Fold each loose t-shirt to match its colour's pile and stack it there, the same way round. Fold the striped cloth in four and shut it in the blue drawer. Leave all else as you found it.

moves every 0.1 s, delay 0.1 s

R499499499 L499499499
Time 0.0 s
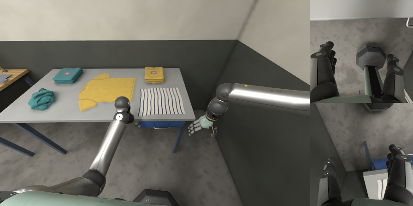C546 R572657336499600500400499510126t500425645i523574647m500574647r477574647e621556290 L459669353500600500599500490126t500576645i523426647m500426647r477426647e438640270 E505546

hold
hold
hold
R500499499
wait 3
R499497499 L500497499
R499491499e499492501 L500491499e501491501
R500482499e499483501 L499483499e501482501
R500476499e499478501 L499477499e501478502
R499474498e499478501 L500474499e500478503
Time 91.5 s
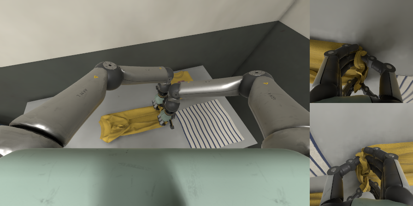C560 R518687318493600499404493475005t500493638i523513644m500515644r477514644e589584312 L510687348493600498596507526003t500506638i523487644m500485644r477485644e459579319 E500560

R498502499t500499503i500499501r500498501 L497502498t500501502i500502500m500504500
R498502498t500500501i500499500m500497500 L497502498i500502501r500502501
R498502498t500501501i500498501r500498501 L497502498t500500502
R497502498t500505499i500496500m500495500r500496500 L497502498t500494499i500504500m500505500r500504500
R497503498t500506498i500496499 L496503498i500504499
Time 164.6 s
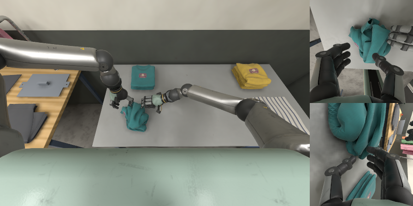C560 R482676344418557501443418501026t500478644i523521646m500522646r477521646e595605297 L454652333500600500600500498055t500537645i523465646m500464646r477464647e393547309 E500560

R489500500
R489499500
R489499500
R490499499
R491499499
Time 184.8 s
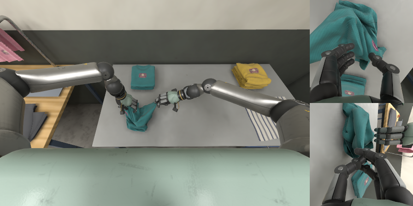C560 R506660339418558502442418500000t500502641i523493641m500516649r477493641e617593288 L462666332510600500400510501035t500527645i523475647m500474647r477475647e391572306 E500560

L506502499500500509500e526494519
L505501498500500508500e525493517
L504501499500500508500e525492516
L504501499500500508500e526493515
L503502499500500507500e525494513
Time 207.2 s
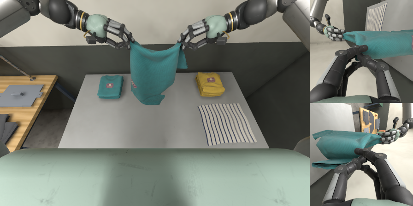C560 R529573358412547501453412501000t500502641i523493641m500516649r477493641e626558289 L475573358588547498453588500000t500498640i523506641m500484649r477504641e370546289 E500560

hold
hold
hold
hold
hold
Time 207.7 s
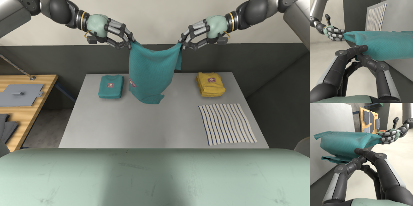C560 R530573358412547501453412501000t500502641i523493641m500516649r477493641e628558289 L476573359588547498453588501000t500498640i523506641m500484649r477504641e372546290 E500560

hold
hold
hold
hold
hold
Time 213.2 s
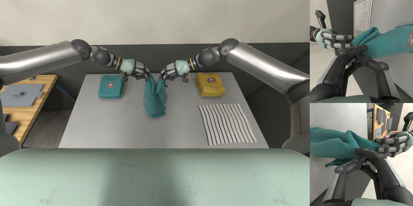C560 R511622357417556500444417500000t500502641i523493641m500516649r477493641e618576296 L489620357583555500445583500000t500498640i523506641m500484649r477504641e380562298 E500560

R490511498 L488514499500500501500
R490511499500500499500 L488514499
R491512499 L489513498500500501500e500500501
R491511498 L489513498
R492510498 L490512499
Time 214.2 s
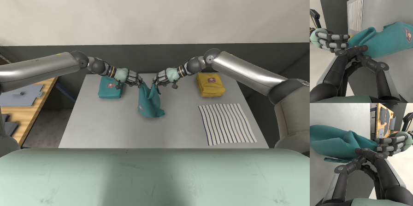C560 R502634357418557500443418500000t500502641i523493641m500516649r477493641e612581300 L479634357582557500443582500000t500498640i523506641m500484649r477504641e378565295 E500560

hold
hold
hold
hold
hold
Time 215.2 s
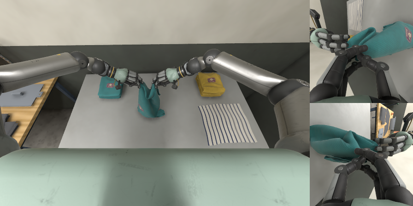C560 R502634357418557500443418500000t500502641i523493641m500516649r477493641e612581300 L479634357582557500443582500000t500498640i523506641m500484649r477504641e378565296 E500560

hold
hold
hold
hold
hold
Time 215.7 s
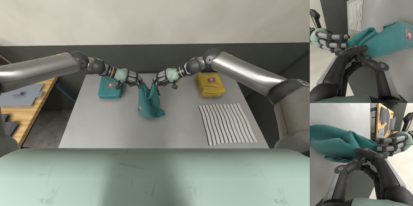C560 R502634357418557500443418500000t500502641i523493641m500516649r477493641e612581300 L479634357582557500443582500000t500498640i523506641m500484649r477504641e378565296 E500560

hold
hold
hold
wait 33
R506501499 L505500499
R512502500 L511502500500500501500
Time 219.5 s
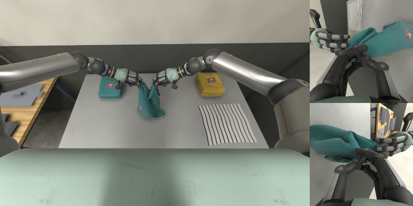C560 R503634357418557500443418500000t500502641i523493641m500516649r477493641e612581299 L479634357582557500443582500000t500498640i523506641m500484649r477504641e378565296 E500560

R516503500500500499500 L515503500
R517504500 L516504500500500501500
R517505500500500499500 L516505500501500501500
R517506499 L516505500501500501500
R517505499500500499500 L517506500500500501500
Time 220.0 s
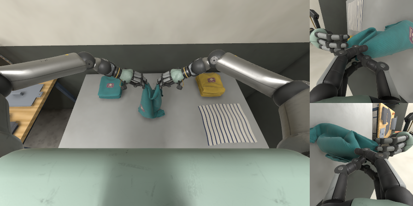C560 R511637358419559500441419500000t500502641i523493641m500516649r477493641e615580296 L487637358581559500441581500000t500498640i523506641m500484649r477504641e383567300 E500560

R518506500e505494498 L518507500500500501500
R519507500501500499500 L518507500500500502500
R521508500500500498500 L519508499
R520509499 L519509499e516504512
R521510500500500499500 L519510500500500501500
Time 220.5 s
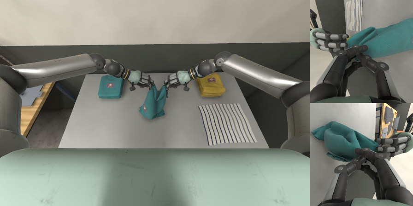C560 R521641358420561500439420500000t500502641i523493641m500516649r477493641e619578294 L497641358580560499440580500000t500498640i523506641m500484649r477504641e390569306 E500560

R520511499500499499500 L519510500501500502500
R520512499500500498500 L519512499
R520512499 L519513499500499501500
R520514499500500498500 L518513499500499502500
R520516499 L518515499
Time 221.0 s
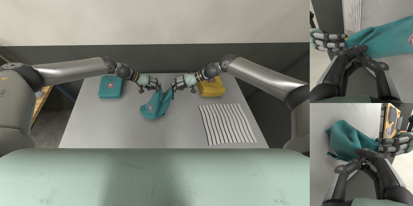C560 R533648358422562500438422500000t500502641i523493641m500516649r477493641e621578292 L507648358578562500438578500000t500498640i523506641m500484649r477504641e399573310 E500560

R520517499500500498500 L518517500501500501500
R519518499 L518518499501500502500
R519518499501500498500 L518518499500500502500
R519519498 L517519499
R519520499500500498500 L517520499500500501500
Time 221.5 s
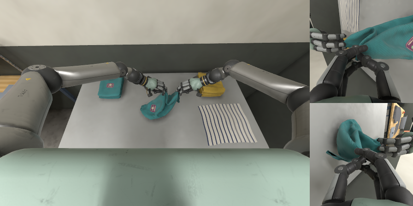C560 R544658359424565500435424500000t500502641i523493641m500516649r477493641e621580290 L518658359576565500435576500000t500498640i523506641m500484649r477504641e409580314 E500560

R518520498 L517520498500500502500
R517520498500500498500 L516519498
R518520498 L516520498501500502500
R518518498500500498500 L516519498e524508504
R517518498500500498500 L516518498500500501500
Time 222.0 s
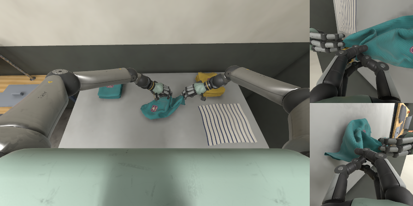C560 R554670358425567500433425500000t500502641i523493641m500516649r477493641e619583291 L527670358574567500433574501000t500498640i523506641m500484649r477504641e421585316 E500560

R516518498500500498500 L514518498500499502500
R516519498500500498500 L514518498
R515518497500500498500 L514518498501500501500
R515518497 L514518497500500501500
R514517498501500498500 L513516498500500501500
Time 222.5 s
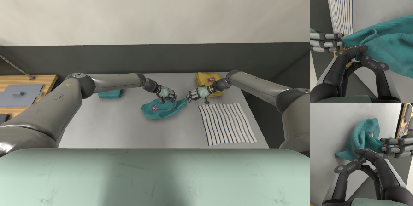C560 R564681358427569500431427500000t500502641i523493641m500516649r477493641e616586293 L536680358573569500431573500000t500498640i523506641m500484649r477504641e433591315 E500560

R514516498 L512515498500500502500
R513515497500500498500 L512516497
R512515497 L511515498
R511514498 L510514498501500501500
R511512498500500498500 L509513498501500502500
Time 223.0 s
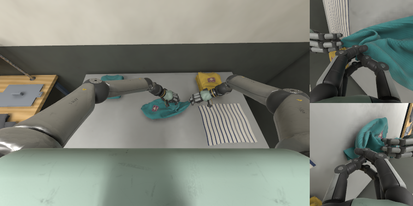C560 R571690357429570500430429500000t500502641i523493641m500516649r477493641e610589296 L543690357571570499430571500000t500498640i523506641m500484649r477504641e445596313 E500560

R511512497500500497500 L509513497500500503500
R510511497501500497500 L509512497
R509511497500500497500 L508511497501499502500
R508509497 L506510497501499503500
R507508497500501498500 L505509497
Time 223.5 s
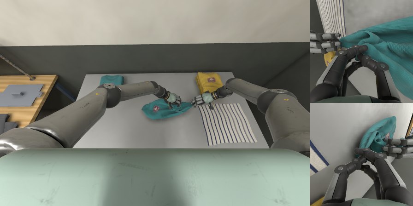C560 R578697357432573499427432500000t500502641i523493641m500516649r477493641e605593298 L548697357568573500427568500000t500498640i523506641m500484649r477504641e456599310 E500560

L503504498500500501500
R500500498501500499500
hold
hold
hold
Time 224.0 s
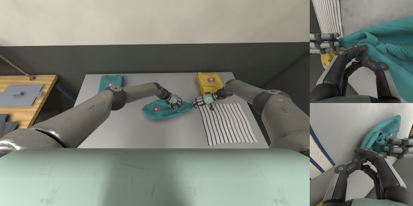C560 R579699357433574500426433500000t500502641i523493641m500516649r477493641e605593298 L549699356567574500426567500000t500498640i523506641m500484649r477504641e459600309 E500560

hold
L498498499
R498497497 L497498498
hold
hold
hold
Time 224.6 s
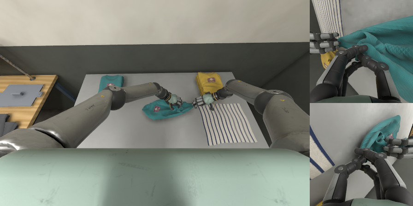C560 R579699356433574500426433500000t500502641i523493641m500516649r477493641e606593297 L549699356567574500426567500000t500498640i523506641m500484649r477504641e458600309 E500560

hold
R499503498 L500503499
R500508498499500500500 L501507499
R501511498 L501508498
R501509499 L500507498
R499504498 L499503498
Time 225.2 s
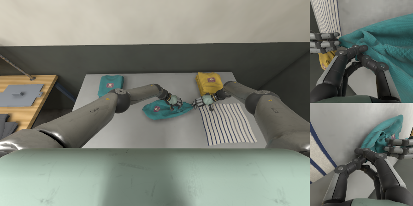C560 R580704356433574499426433500000t500502641i523493641m500516649r477493641e598598299 L550703357567574500426567500000t500498640i523506641m500484649r477504641e465602305 E500560

hold
hold
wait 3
R499498497t500510493i500503501m500479491r500503501 L499499497t500492495i500497501m500519492r500498501
R499498497501501500500t500495499i500515504m500491495r500515504 L499499496t500506501i500486504m500508496r500487504
Rt500478504i500527506m500505497r500528506 Lt500523505i500476506m500495498r500479505
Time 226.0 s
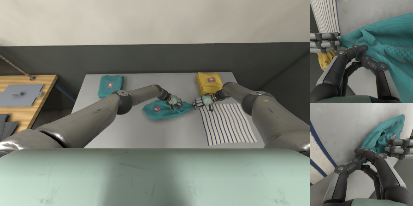C560 R580704356433574500426433500000t500502641i523495641m500516649r477495641e599598299 L550703356567574500426567500000t500498640i523504641m500484649r477503642e465602305 E500560

Rt500473504i500523504m500510497r500523504 Lt500528505i500473504m500490498r500477504
Rt500472504i500518502m500512499r500518502 Lt500528504i500478502m500488498r500478502
Rt500484501i500511500m500508500r500511500 Li500488501
Rt500493500i500507500m500503500r500507500 Lt500513500i500495500m500497500r500493500
Rt500499500 L498498498t500508500i500499500r500499500
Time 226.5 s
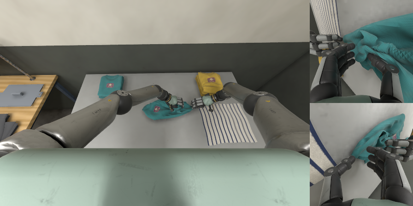C560 R580704356433574501426433500036t500473645i523524646m500526646r477524646e599598299 L550703356567574500426567500037t500528645i523474647m500474646r477474646e465602305 E500560

hold
Lt500502500
Lt500500501
L497498497t500499500
Lt500498500
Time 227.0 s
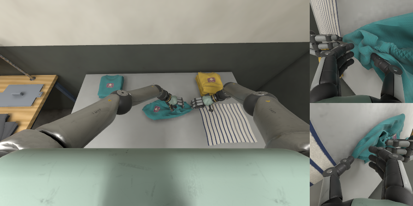C560 R580704356433574501426433500036t500472645i523526646m500526646r477526646e599598299 L550703356567575500425567500041t500533645i523474647m500474647r477474646e464602305 E500560

L498498498499500499500t500497500
Lt500497500
L499498497500500500500t500497500
L499498497
Lt500498500
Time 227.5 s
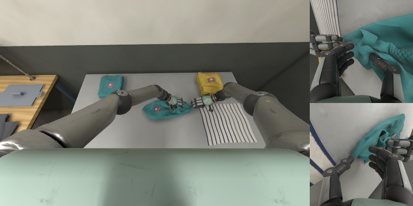C560 R580704356433574501426433500036t500472645i523526646m500526646r477526646e599598299 L550703356567574500426567500037t500529645i523474647m500474647r477474646e465602305 E500560

hold
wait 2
R506491497t500499500i500501500m500501500r500501500 L494491498500500501500t500501500i500499500m500499500r500499500
R513484497t500498500i500502500m500502500r500502500 L489484498500500502500t500502500i500498500m500498500r500498500
R515479497500500500500t500497500i500503500m500503500r500503500 L486480499500500502500r500497500
R513478497t500498500i500502500m500502500r500502500 L485479498500500502500t500502500r500498500
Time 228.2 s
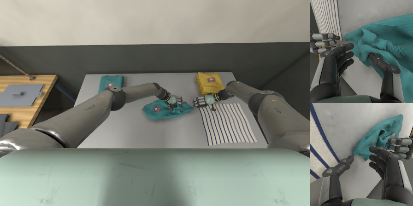C560 R585699356433574501426433500039t500471645i523528646m500528646r477528646e604594298 L546698356565576500424565500039t500529645i523472647m500472647r477472646e455599310 E500560

R510477498t500496500i500504500m500504500r500504500 L483478498501500503500t500503500i500497500m500497500r500497500e475483513
R504476499501500499500t500498500i500502500m500502500r500502500 L481478498500500504500t500502500i500498500m500498500r500499500e477481512
R497473501502500497500t500495500i500504500m500504500r500504500 L479479498500500505500t500504500i500496500m500496500r500496500e480481511
R490471502503501495500t500498500i500501500m500501500r500501500 L477481498500500507500t500502500i500498500m500499500r500498500
R482468505504502494500t500495500i500504500m500504500r500504500 L474480498500501509500t500505500i500496500m500496500r500495500
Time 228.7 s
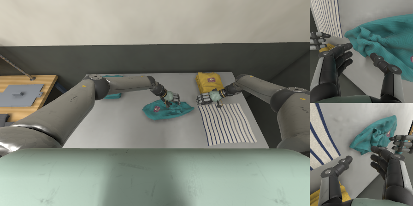C560 R586686357436577503423436499047t500467645i523532646m500532646r477532646e618584292 L536688356558582501418558500046t500532645i523469647m500469647r477469646e440589316 E500560

R477467507505502494500t500498500i500502500m500502500r500502500 L471479497499501510500t500502500i500499500m500499500r500499500
R471467510505501494500t500495500i500505500m500505500r500505500e512484493 L469480497499500511500t500505500i500496500m500495500r500496500
R467471511505501494500t500498500i500502500m500502500r500502500e506486499 L468481497499500511500t500502500i500498500m500498500r500499500
R465477511506502493500t500495500i500504500m500504500r500504500 L466483497500500511500t500505500i500495500m500495500r500495500
R465483510505502493500t500493500i500507500m500507500r500507500 L464485497500500512500t500502500i500498500m500499500r500498500
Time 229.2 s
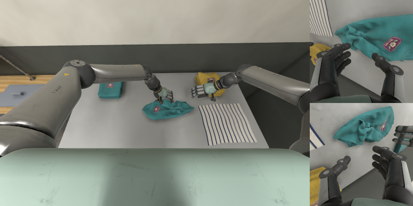C560 R571671363447584513415447496055t500463645i523536646m500536646r477536646e626575287 L519678355540591501409540500054t500537645i523465647m500465647r477465646e431576321 E500560

R466490510504502495500t500493500m500507500 L464488496499500512500t500504500i500496500m500496500r500495500e496479505
R468497509503501496500 L465492497499500511500t500507500i500493500m500493500r500493500
R467499509503500496500 L465496497501500510500
R466499509502501496500 L466499497502500509500
R465498508502501496500 L466499497502500508500
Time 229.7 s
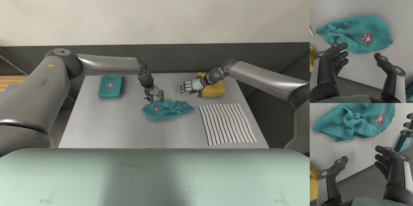C560 R554669369455587519411455496068t500456645i523542646m500542646r477542646e619577294 L499674354522598502402522500068t500543645i523458647m500458647r477458646e425568321 E500560

R465499508502501496500 L466499496502500507500
R466499507502501496500 L467499497502500506500
R467499507502501496500 L468500497502500507500e491493499
R468500507502501497500 L471501497502500506500e492493499
R470501506502500497500 L473500498502500506500
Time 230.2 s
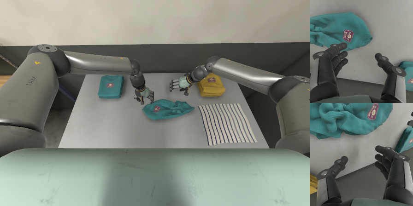C560 R536669374461589522408461496069t500456645i523542646m500542646r477542646e609579302 L482675353509599506400509501069t500544645i523457647m500457647r477457646e418564320 E500560

R471500505502500497500 L474500498501499506500
R472500505502501497500e476499515 L475501497501499505500
R474500504501501497500e476499514 L478501497501500504500
R478500504 L481501498501500504500
R487500501501500499500 L489500499
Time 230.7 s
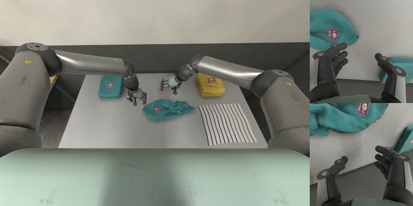C560 R522670377466591524406466496069t500456645i523542646m500542646r477542646e598580309 L469676353500600508400500500069t500544645i523457647m500457647r477457646e413563319 E500560

L497499499
hold
hold
R500499499
hold
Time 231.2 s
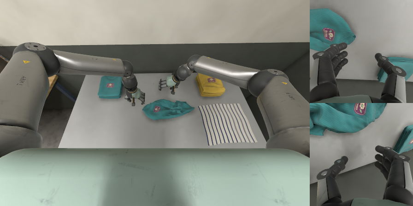C560 R521670378466591525406466495069t500456645i523542646m500542646r477542646e597580310 L468676353500600508400500500069t500544645i523457647m500457647r477457646e413563319 E500560

L500500499
L501500500
L501500500
hold
hold
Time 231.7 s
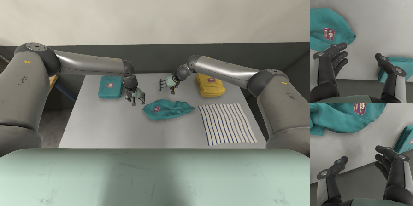C560 R521670378466591525406466495069t500456645i523542646m500542646r477542646e597580309 L469676353500600508400500500069t500544645i523457647m500457647r477457646e413563319 E500560

hold
B502496506
B506488519
B510477535
B514469548
B519462559
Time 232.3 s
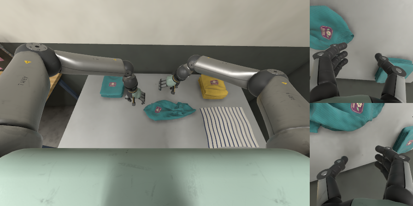C560 R522669378466591525406466495069t500456645i523542646m500542646r477542646e598581313 L469676354500600508400500500069t500544645i523457647m500457647r477457646e415563319 E500560

B522458567
B522456570
B521457568
B520461563
B518466555
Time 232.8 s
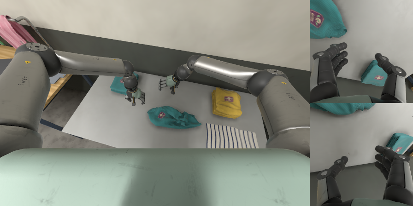C560 R521670378466591525406466495069t500456645i523542646m500542646r477542646e596580312 L468676353500600508400500500069t500544645i523457647m500457647r477457646e412563318 E500560

B514472544
B508481530
B503492514
hold
hold
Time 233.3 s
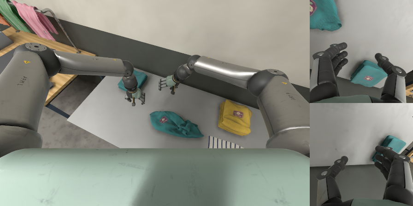C560 R520670377466591525406466495069t500456645i523542646m500542646r477542646e596580309 L468676352500600508400500500069t500544645i523457647m500457647r477457646e412563318 E500560

hold
hold
hold
hold
hold
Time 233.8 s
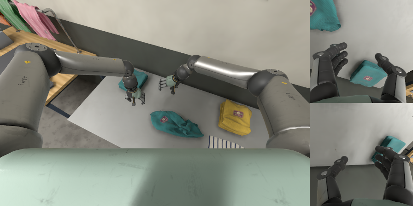C560 R521670378466591525406466495069t500456645i523542646m500542646r477542646e597580309 L469676353500600508400500500069t500544645i523457647m500457647r477457646e413563319 E500560

hold
hold
R499497498500497498500 L501499497
R500496497501493497500t500501500i500499500m500499500r500499500 L504500495t500499500i500501500m500501500r500501500
R500496497501491496500 L506501493500500499500
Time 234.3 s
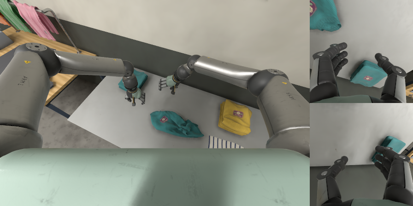C560 R521669377467591524406468492069t500456645i523542646m500542646r477542646e596579310 L469676353500600508400500500069t500544645i523457647m500457647r477457646e414563319 E500560

R501496496500491495500t500502500i500498500m500498500r500498500 L506500492499499499500
R499495497501490495500t500503500 L506500492499499499500
R499495496501489495500t500501500 L506500491t500499500i500501500m500501500r500501500
R499495495501488494500t500502500i500499500m500499500r500499500 L507501491500499499500t500496500i500502500m500502500r500502500
R499494496501488494500t500506500i500497500m500497500r500497500 L507501491t500499500i500501500m500501500
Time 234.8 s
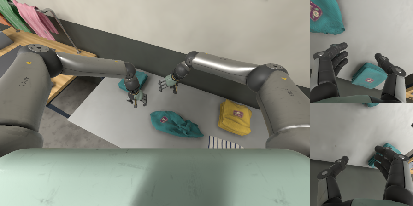C560 R521667376471594520406477474065t500458645i523540646m500541646r477540646e593575313 L473676349501600507400501499068t500543645i523458647m500458647r477458646e414564319 E500560

R498495495500487494500t500502500 L508501490499500499500t500498500i500501500m500501500
R498495495500486493500t500504500 L508500490499500498500i500502500m500502500r500502500
R498495495501486493500t500501500 L508500490t500497500
R498495495501486493500t500502500 L508500490500499499500t500499500i500501500m500501500
R498496494501485493500t500506499i500497500m500497500r500497500 L509500489499499499500t500498500i500501500m500501500r500501500
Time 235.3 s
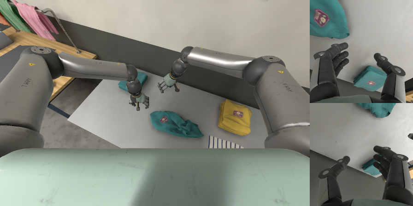C560 R520665374478596515414488450059t500462645i523538646m500538646r477538646e588571316 L477677344504600506400504498063t500541645i523460647m500460647r477460646e415566319 E500560

R498496494501485492500t500503500 L509501489499499499500t500499500i500502500m500502500r500502500
R497496494501485492500i500499500m500499500r500499500 L510501489500499499500t500497500r500501500
R497496494501484492500t500506500i500497500m500497500r500497500 L510501489500499498500t500494500i500503500m500503500r500503500
R497497494501484492500t500501500 L509501488499499498500t500499500i500501500m500501500r500501500
R497498494501484492500t500502500i500499500m500499500r500499500e483490505 L509501488t500496500i500503500m500503500r500503500
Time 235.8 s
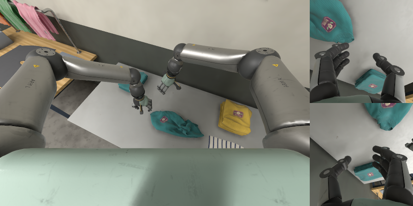C560 R519664371489599512432501427051t500467645i523535646m500535646r477535646e581566319 L482678338506600505400506496057t500537645i523462647m500462647r477462646e416568319 E500560

R496498494501483493500t500506499i500496500m500496500r500496500e483490505 L510501488499499499500t500501500i500501500m500501500r500501500
R496498494499483495500t500500501i500497500m500497500r500497500 L510501489t500500501i500502500m500502500r500501500
R497499494498483496500t500503500i500498500m500498500r500498500 L510501489500499498500t500501500r500501500
R497500494496483498500t500498500i500499500m500499500r500499500 L510500489500499498500t500499500i500502500m500502500r500502500
R497499494495484499500t500498500m500499500 L510500489499499499500t500497499r500501500e506500502
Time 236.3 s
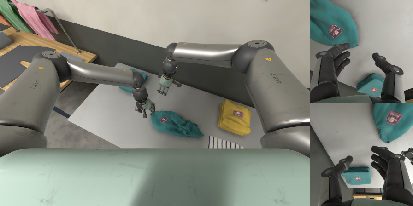C560 R517664368496600508459506409045t500469645i523532646m500532647r477532646e574562321 L488679333508600504401509494055t500537645i523464647m500464647r477464646e418571319 E500560

R496499494496484499500 L510501488499499499500t500499500i500502500m500502500r500501500
R496500495496484498500 L509501489t500498500r500501500
R496500494496484498500 L508500490500500499500t500499500r500502500
R496500494496484499500 L508500490499499498500t500498500i500501500m500501500r500501500
R496500494496486499500 L508501490t500499500i500501500m500501500r500501500
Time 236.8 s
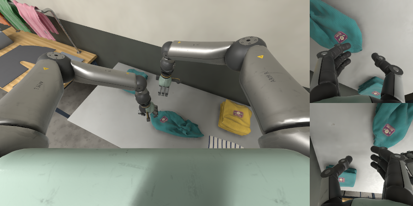C560 R515664366497600499489499401046t500468645i523531646m500531647r477531646e568561322 L493680327510599503401511493051t500535645i523466647m500466647r477466647e421572320 E500560

R496501495496486499500 L508501490t500498500i500502500m500502500r500501500
R496501495496487499500 L508500490500500499500t500499500r500502500
R496501495497488499500 L508500491t500498500r500501500
R496501495497488499500 L507501492500499499500t500499500m500501500r500501500
R497501495497489499500 L506501492499499499500r500502500
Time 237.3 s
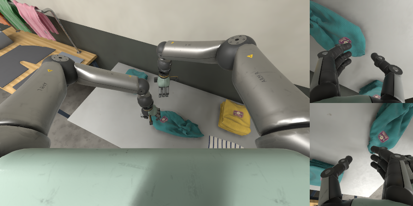C560 R513665363501600491514491401046t500468645i523531646m500531647r477531646e560560323 L497680322512599502401512492048t500533645i523468647m500468647r477467647e423574320 E500560

R497501495497489499500 L506500493i500501500m500501500
R497501496498491499500 L505500494500499499500
R497500496498492499500 L505500494
hold
hold
